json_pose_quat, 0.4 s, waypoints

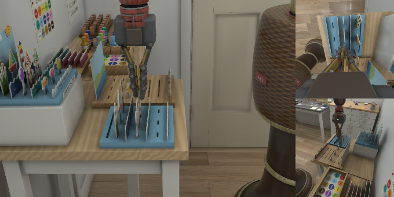R 625 139 891, -1 0 -100, 95 -31 -1, 1. Camera 808 943 1261, -22 -87 -43, -96 26 -4
{"arm": {"position": [0.625, 0.139, 0.891], "rotation": [0.001, -0.811, -0.585, 0.004], "gripper": 0.001}}

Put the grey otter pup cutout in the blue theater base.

{"arm": {"position": [0.625, 0.139, 0.881], "gripper": 0.000}}
